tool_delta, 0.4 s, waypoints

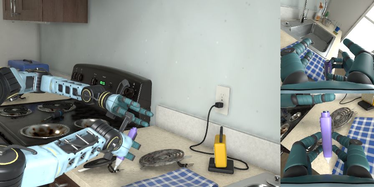R -31 380 1067, 25 42 87, 86 32 -40, 16, tips 19 -17 130, 19 16 130, -19 17 131, -19 -16 130. L 11 285 1107, 77 14 -63, -50 -48 -72, 73, tips 19 44 131, 19 -45 131, -19 -46 131, -19 47 131. Camera 514, 1 19 98, 100 -4 0

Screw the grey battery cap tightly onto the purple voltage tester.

R500499500500500500485t500526488i499460472m499457468r499542468 L505444428503512476465t500481500i500519500m500519500r500482500
